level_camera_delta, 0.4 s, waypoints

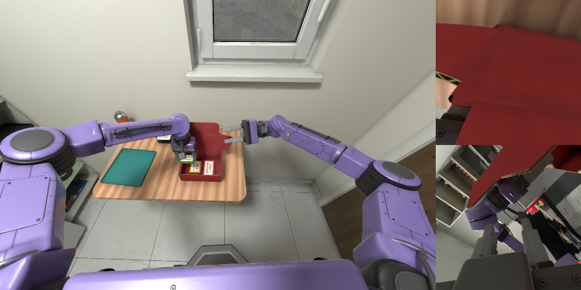R 35 438 414, -98 12 -13, 17 82 -54, 36. L -146 577 402, -1 100 -1, 100 1 -4, 65. Base. Camera 675, 0 77 64, 100 0 0

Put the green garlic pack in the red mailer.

R469460542411520512500 L538559501500500499498 B500500500
